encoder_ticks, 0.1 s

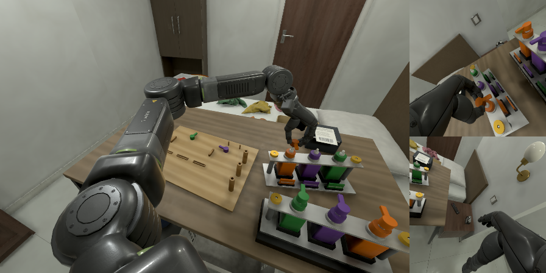R joints 15 119 15 121 108 -67 38, 365 -335 1191, 0 0 -100, 100 0 0, 96, tips 15 -12 123, 21 106 124, 4 106 125, -13 107 122, -28 104 102. L joints 97 56 -88 89 101 -60 -13, 547 250 1027, 0 1 -100, -71 71 1, 16, tips 15 -31 124, 24 -61 125, 7 -63 125, -10 -43 56, -22 -42 51. Torso joints 294. Base. Head 54 37. Camera 62 70 1397, 44 65 -62, 81 -59 -3
2214,3404,2219,3429,3273,1290,2479,96,15,-12,123,21,106,124,4,106,125,-13,107,122,-28,104,102,3155,2681,1042,3059,3193,1365,1896,16,15,-31,124,24,-61,125,7,-63,125,-10,-43,56,-22,-42,51,294,0,0,2048,2662,2470

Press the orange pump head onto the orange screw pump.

2214,3404,2219,3429,3273,1290,2479,96,15,-12,123,21,106,124,4,106,125,-13,107,122,-28,104,102,3155,2685,1043,3062,3193,1365,1896,0,17,-53,116,22,-50,121,6,-51,120,-10,-43,56,-21,-42,51,294,0,0,2048,2662,2470
